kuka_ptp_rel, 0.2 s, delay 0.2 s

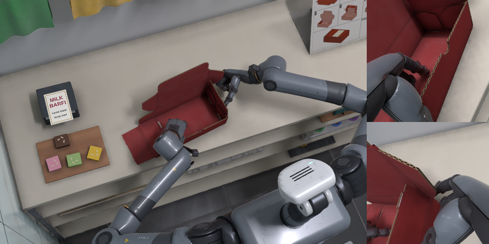R joints 41 66 -55 109 97 -36 58, 548 -82 76, -33 81 -48, 90 12 -42, 67, tips 18 -8 122, 29 106 123, 6 44 75, -13 40 67. L joints 25 60 -52 128 39 -57 36, 468 99 17, -9 -3 -100, -82 58 6, 66, tips 18 8 122, 29 -105 124, 6 -44 75, -13 -40 67. Torso joints 670. Base. Camera -21 435 1779, 29 -20 -94, -42 -91 6

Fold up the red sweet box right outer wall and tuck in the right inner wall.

R: PTP_REL {A1 0.41, A2 1.24, A3 -2.19, A4 2.91, A5 -7.19, A6 2.60, A7 9.92}
R: GRIP(62.9)
R: SET_index({index_x -0.1, index_y -3.4, index_z 1.1})
L: PTP_REL {A1 0.19, A2 -0.22, A3 -0.06, A4 -0.33, A5 0.09, A6 0.01, A7 -0.11}
L: GRIP(51.2)
